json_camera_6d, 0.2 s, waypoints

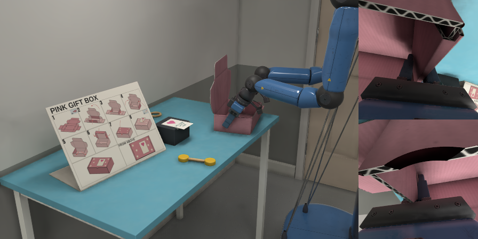R 297 -44 2019, -43 77 48, -37 33 -87, 7. L 214 17 1807, -44 75 49, -37 35 -86, 26. Base. Camera 697, -2 -94 -35
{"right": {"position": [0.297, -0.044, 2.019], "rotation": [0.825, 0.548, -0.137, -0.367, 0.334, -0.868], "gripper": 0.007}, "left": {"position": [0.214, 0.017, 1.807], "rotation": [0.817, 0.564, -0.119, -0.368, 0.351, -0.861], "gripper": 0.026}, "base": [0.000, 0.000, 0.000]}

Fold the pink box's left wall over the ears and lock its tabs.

{"right": {"position": [0.300, -0.034, 2.022], "rotation": [0.830, 0.544, -0.125, -0.352, 0.337, -0.873], "gripper": 0.000}, "left": {"position": [0.210, 0.023, 1.805], "rotation": [0.815, 0.566, -0.123, -0.369, 0.343, -0.864], "gripper": 0.008}, "base": [0.000, 0.000, 0.000]}
